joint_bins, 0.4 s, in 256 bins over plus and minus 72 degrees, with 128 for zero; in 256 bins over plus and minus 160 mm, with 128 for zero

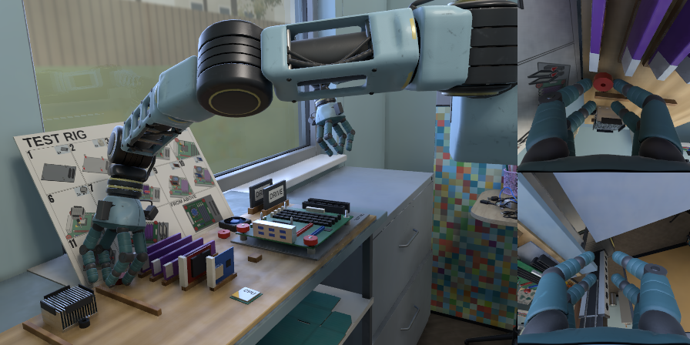R joints 100 49 -111 69 -65 97 -50, 489 -331 132, -35 14 -93, -38 -92 0, 23, tips 19 -20 131, 19 19 131, -19 19 131, -19 -19 131. L joints 92 33 -123 54 -90 76 -148, 583 395 32, -5 37 -93, -99 -15 -1, 27, tips 19 19 131, 19 -23 132, -19 -19 131, -19 19 131. Torso joints 674. Base. Camera -5 783 342, 56 -80 -22, -82 -56 -5

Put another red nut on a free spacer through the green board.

128 128 128 128 128 128 128 53 128 128 128 128 128 128 128 128 128 128 128 128 128 128 128 128 128 128 128 13 128 124 127 128 134 126 128 135 126 128 122 126 128 128 128 128
